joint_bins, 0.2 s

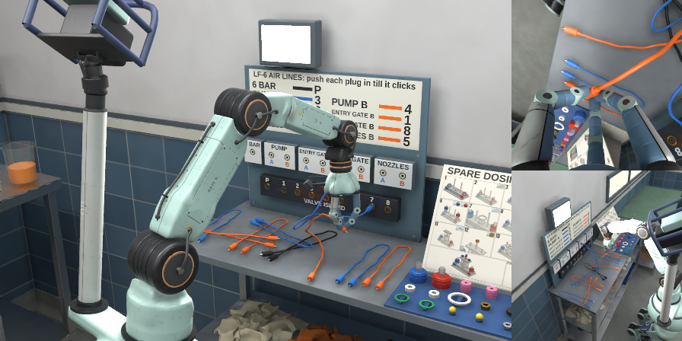R joints 4 25 81 -7 67 -11, 519 -71 992, -6 -12 -99, 98 15 -8, 5, tips 0 -21 144, 2 2 145, -7 1 147. Torso joints 230. Base. Camera -728 -995 1677, 67 67 -32, 70 -71 -3

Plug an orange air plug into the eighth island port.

132 126 128 139 112 68 53 128 129 127 127 127 126 129 127 126 128 128 128 128
